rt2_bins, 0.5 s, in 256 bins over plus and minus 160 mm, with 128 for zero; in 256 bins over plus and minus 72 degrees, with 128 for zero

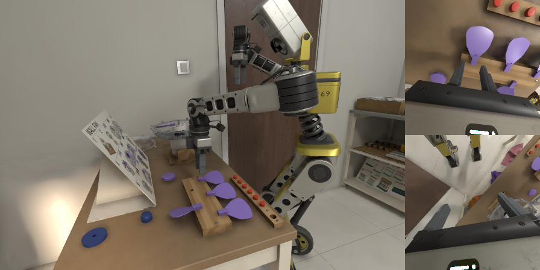R 275 48 343, 0 0 -100, 0 100 0, 110. L 326 449 73, 4 3 -100, -64 77 0, 35. Base. Camera 54 1016 371, 39 -88 -28, -92 -39 -6

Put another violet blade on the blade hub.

0 128 128 128 128 128 128 0 126 130 116 128 128 128 174 128 128 128
